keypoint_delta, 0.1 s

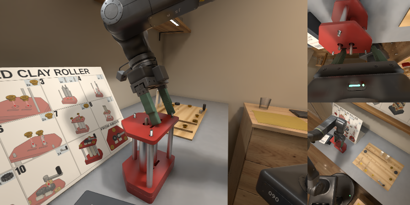R 30 126 332, 41 87 -27, 48 4 88, 80. Base. Camera 291, 1 28 96, 100 -4 0

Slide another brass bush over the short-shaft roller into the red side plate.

R500494500 B500500500
